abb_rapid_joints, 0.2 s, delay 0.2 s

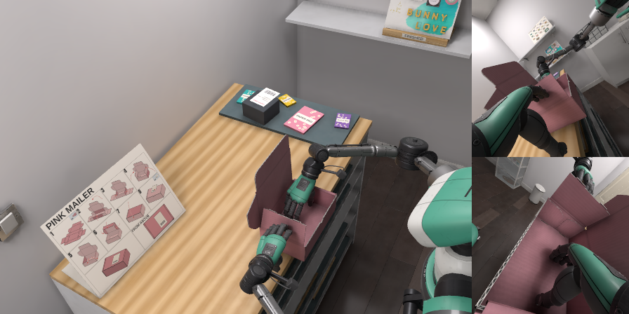R joints 70 60 -51 97 98 -72 -42, 539 -220 877, 3 0 -100, 34 94 1, 78, tips 15 0 125, 21 94 125, 4 93 125, -13 94 121, -27 92 108. L joints 91 40 -75 82 139 -60 -68, 546 9 952, -3 -50 -87, 7 86 -50, 96, tips 15 7 122, 21 -107 121, 4 -113 119, -12 -113 118, -28 -111 98. Torso joints 173. Base. Camera 297 831 2173, 30 -66 -69, -94 -33 -8
T_ROB_R: MoveAbsJ [69.7,59.6,-50.6,96.9,98.5,-72.4,-41.6], vmax, fine, tool0;
T_ROB_R: g_MoveTo 78.2;
T_ROB_R: Set_thumb [15.2,0.4,124.8];
T_ROB_R: Set_index [20.8,93.8,124.9];
T_ROB_R: Set_middle [4.3,93.5,125.2];
T_ROB_R: Set_ring [-12.8,93.8,121.5];
T_ROB_R: Set_little [-26.9,92.1,108.1];
T_ROB_L: MoveAbsJ [90.5,39.6,-75.4,82.0,139.0,-59.5,-68.3], vmax, fine, tool0;
T_ROB_L: g_MoveTo 96.0;
T_ROB_L: Set_thumb [15.4,7.3,122.1];
T_ROB_L: Set_index [20.7,-107.2,121.1];
T_ROB_L: Set_middle [4.3,-113.2,119.3];
T_ROB_L: Set_ring [-12.3,-112.9,118.1];
T_ROB_L: Set_little [-28.4,-110.6,98.0];
Set_torso [173.5];
Set_base [0.0,0.0,0.0];

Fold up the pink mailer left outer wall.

T_ROB_R: MoveAbsJ [68.8,58.9,-51.7,95.6,97.8,-72.2,-42.5], vmax, fine, tool0;
T_ROB_R: g_MoveTo 75.3;
T_ROB_R: Set_thumb [15.0,5.9,125.3];
T_ROB_R: Set_index [20.8,93.0,124.7];
T_ROB_R: Set_middle [3.8,97.5,127.1];
T_ROB_R: Set_ring [-12.8,93.4,121.4];
T_ROB_R: Set_little [-27.5,94.6,106.7];
T_ROB_L: MoveAbsJ [92.8,33.8,-76.0,78.1,137.0,-61.5,-66.5], vmax, fine, tool0;
T_ROB_L: g_MoveTo 93.1;
T_ROB_L: Set_thumb [15.4,1.9,123.3];
T_ROB_L: Set_index [20.6,-104.0,123.2];
T_ROB_L: Set_middle [4.3,-109.3,121.9];
T_ROB_L: Set_ring [-12.2,-108.0,120.4];
T_ROB_L: Set_little [-28.3,-106.2,101.0];
Set_torso [172.3];
Set_base [0.1,0.0,0.0];
